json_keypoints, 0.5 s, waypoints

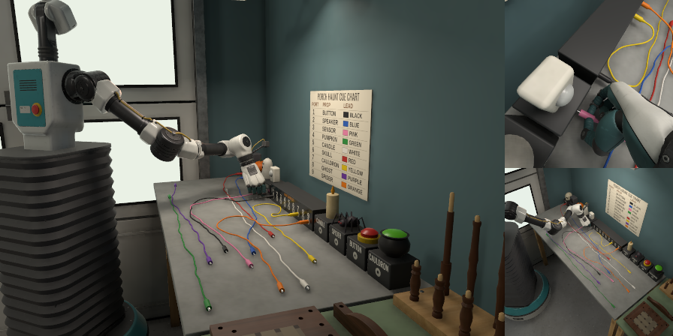R 373 -678 12, 43 3 -90, -66 -67 -34, 0, tips 17 36 105, 19 56 107, 7 45 62, -10 43 56, -22 42 51. Base. Camera -1053 -1220 419, 91 37 -19, 37 -93 -2
{"arm": {"points": [321.1, -682.6, 120.5, 379.5, -671.7, 15.8, 366.3, -685.1, 9.0], "thumb": [17.0, 36.4, 105.1], "index": [18.6, 55.8, 107.5], "middle": [6.6, 44.8, 62.3], "ring": [-9.9, 42.6, 56.1], "little": [-21.6, 41.6, 51.3]}, "base": [0.0, 0.0, 0.000]}

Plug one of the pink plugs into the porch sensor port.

{"arm": {"points": [326.1, -682.5, 123.8, 385.6, -677.0, 19.2, 371.4, -689.3, 12.4], "thumb": [22.2, 59.2, 89.8], "index": [24.4, 33.2, 90.3], "middle": [6.6, 44.8, 62.2], "ring": [-10.0, 42.7, 55.9], "little": [-21.9, 41.5, 51.8]}}
